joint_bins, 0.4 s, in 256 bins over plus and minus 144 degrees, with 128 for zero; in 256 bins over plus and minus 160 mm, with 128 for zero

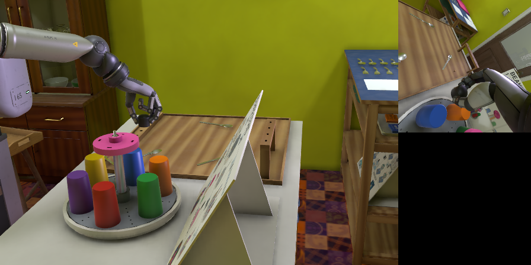R joints 132 47 50 112 -89 -43 38, 515 -87 980, 0 0 -100, 90 44 0, 20, tips 13 23 104, 20 56 105, 6 55 105, -9 36 47. Torso joints 724. Base. Camera 897 -1037 1336, -23 90 -37, 97 23 -4

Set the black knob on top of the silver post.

127 135 134 123 145 121 97 18 128 128 128 128 128 128 128 128 128 128 128 128 128 128 128 128
